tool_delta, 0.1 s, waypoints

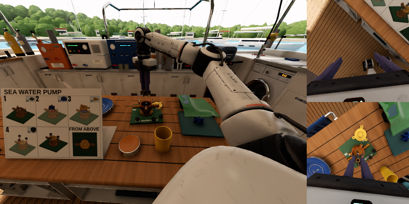R -47 256 543, 0 100 0, 75 0 -66, 22. L -468 287 0, 0 100 0, 69 0 72, 128. Base. Head -46 33. Camera 446, 0 54 84, 100 0 0

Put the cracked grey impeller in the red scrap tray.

R500500483500500500478 B500500500 E502500
